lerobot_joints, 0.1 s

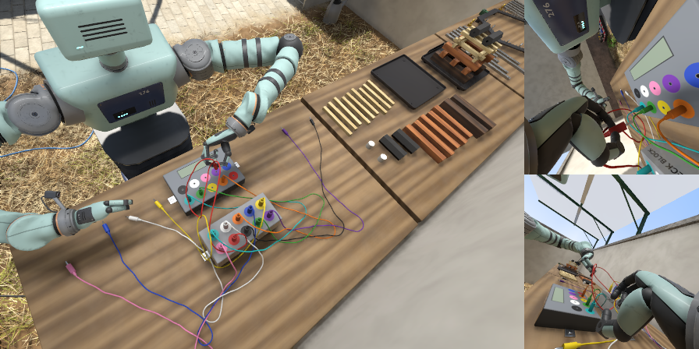R joints 63 101 -60 130 14 34 73, 429 -149 931, -3 77 -64, 47 58 67, 11, tips 14 23 90, 14 56 92, 5 36 62. L joints 87 89 -59 132 -59 32 71, 471 88 968, 68 -51 -53, 60 80 1, 2, tips 14 -28 91, 16 -46 92, 6 -38 52. Torso joints 120. Base. Camera 773 -66 1584, -30 37 -88, 58 80 14
{"right_j1.pos": 63.0, "right_j2.pos": 100.8, "right_j3.pos": -59.7, "right_j4.pos": 130.1, "right_j5.pos": 14.3, "right_j6.pos": 33.9, "right_j7.pos": 73.4, "right_grip.pos": 13, "right_thumb_x.pos": 14.3, "right_thumb_y.pos": 22.8, "right_thumb_z.pos": 90.3, "right_index_x.pos": 14.3, "right_index_y.pos": 56.2, "right_index_z.pos": 91.7, "right_middle_x.pos": 5.1, "right_middle_y.pos": 36.2, "right_middle_z.pos": 62.0, "left_j1.pos": 87.3, "left_j2.pos": 88.7, "left_j3.pos": -59.1, "left_j4.pos": 131.8, "left_j5.pos": -59.5, "left_j6.pos": 31.6, "left_j7.pos": 71.2, "left_grip.pos": 2, "left_thumb_x.pos": 14.1, "left_thumb_y.pos": -27.8, "left_thumb_z.pos": 90.8, "left_index_x.pos": 15.9, "left_index_y.pos": -46.2, "left_index_z.pos": 92.1, "left_middle_x.pos": 5.7, "left_middle_y.pos": -38.4, "left_middle_z.pos": 52.0, "t1.pos": 119.6, "forward.pos": 0.0, "left.pos": 0.0, "turn_left.pos": 0.0}

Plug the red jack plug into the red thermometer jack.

{"right_j1.pos": 62.8, "right_j2.pos": 101.0, "right_j3.pos": -59.7, "right_j4.pos": 130.1, "right_j5.pos": 14.4, "right_j6.pos": 34.0, "right_j7.pos": 73.1, "right_grip.pos": 13, "right_thumb_x.pos": 14.5, "right_thumb_y.pos": 22.6, "right_thumb_z.pos": 90.6, "right_index_x.pos": 14.0, "right_index_y.pos": 56.0, "right_index_z.pos": 91.6, "right_middle_x.pos": 5.1, "right_middle_y.pos": 36.3, "right_middle_z.pos": 62.2, "left_j1.pos": 87.5, "left_j2.pos": 88.6, "left_j3.pos": -59.2, "left_j4.pos": 131.8, "left_j5.pos": -59.8, "left_j6.pos": 31.6, "left_j7.pos": 71.6, "left_grip.pos": 0, "left_thumb_x.pos": 15.8, "left_thumb_y.pos": -37.8, "left_thumb_z.pos": 86.0, "left_index_x.pos": 17.6, "left_index_y.pos": -36.6, "left_index_z.pos": 86.5, "left_middle_x.pos": 5.7, "left_middle_y.pos": -38.0, "left_middle_z.pos": 52.4, "t1.pos": 119.6, "forward.pos": 0.0, "left.pos": -0.8, "turn_left.pos": 4.8}
